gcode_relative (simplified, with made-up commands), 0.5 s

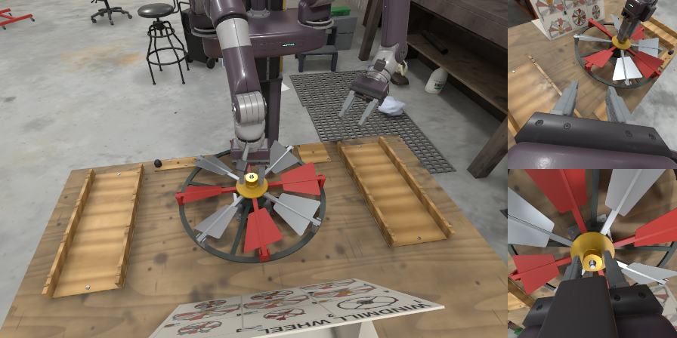R 580 -122 115, 0 0 -100, 16 99 0, 43. L 471 190 197, 50 -60 -62, -77 -64 0, 52. Base. Camera 1092 -181 672, -70 9 -71, 15 99 -2

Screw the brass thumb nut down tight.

T1 G91 G1 X-0.8 Y0.2 Z-1.0 A0.0 B0.1 C0.0 S23.2
